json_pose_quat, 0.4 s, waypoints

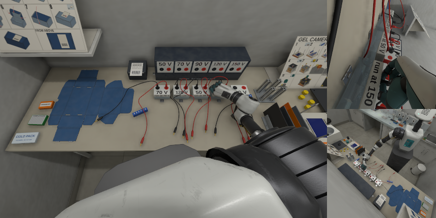R 444 -508 63, 88 -31 -37, 38 91 13, 0, tips 13 37 105, 19 56 108, 6 45 63, -10 44 55, -22 42 51. Base. Head -20 60. Camera 50 -27 714, 47 -17 -87, -34 -94 0
{"arm": {"position": [0.444, -0.508, 0.063], "rotation": [0.560, 0.200, 0.802, -0.056], "gripper": 0.000, "thumb": [0.013, 0.037, 0.105], "index": [0.019, 0.056, 0.108], "middle": [0.006, 0.045, 0.063], "ring": [-0.010, 0.044, 0.055], "little": [-0.022, 0.042, 0.051]}, "base": [0.000, 0.000, 0.000], "head": [-0.350, 1.051]}

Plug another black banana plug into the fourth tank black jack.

{"arm": {"position": [0.445, -0.505, 0.065], "rotation": [0.554, 0.180, 0.808, -0.092], "gripper": 0.004, "thumb": [0.014, 0.032, 0.105], "index": [0.019, 0.060, 0.108], "ring": [-0.011, 0.044, 0.054]}}
